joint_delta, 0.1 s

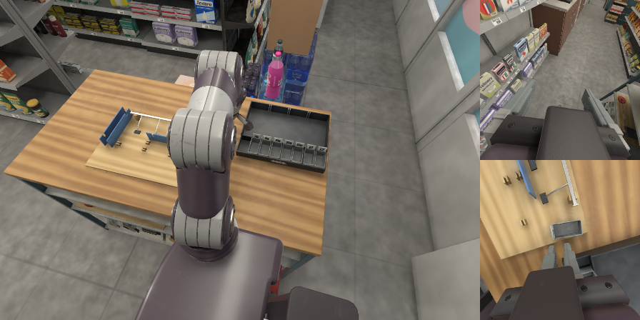R joints 82 31 49 67 27 32 -98, 176 -613 982, 25 -4 -97, -12 -99 1, 18. L joints 64 -9 44 129 -61 -51 16, 336 411 1183, 85 19 -50, 21 -98 0, 94. Torso joints 854. Base. Head -75 58. Camera -42 -68 1716, 14 -51 -85, -97 -26 0

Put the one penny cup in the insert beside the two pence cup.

R481506537478614493427500 L501500500501499500500500
